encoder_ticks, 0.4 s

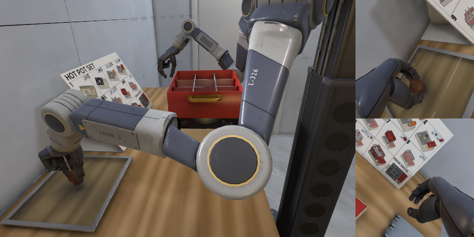R joints 64 31 -39 104 41 -94 -23, 463 -347 143, 0 0 -100, 96 26 0, 14, tips 15 32 125, 24 61 126, 6 61 125, -10 40 66, -22 39 60. L joints 60 47 -72 78 56 -60 -20, 560 286 44, 0 1 -100, -90 45 1, 30, tips 15 -23 124, 24 -68 125, 6 -68 125, -10 -40 60, -21 -40 55. Torso joints 600. Base. Camera 190 653 399, 21 -88 -43, -98 -21 -5
2772,2406,1608,3231,2519,983,1784,14,15,32,125,24,61,126,6,61,125,-10,40,66,-22,39,60,2730,2587,1234,2936,2687,1364,1815,30,15,-23,124,24,-68,125,6,-68,125,-10,-40,60,-21,-40,55,600,0,0,2048

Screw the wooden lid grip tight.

2770,2408,1608,3231,2520,981,1786,15,15,31,125,24,62,126,6,61,125,-10,40,66,-22,39,60,2582,2720,1285,2626,3055,1166,1148,15,16,-38,120,23,-58,123,6,-60,123,-10,-41,57,-21,-41,52,598,0,0,2048
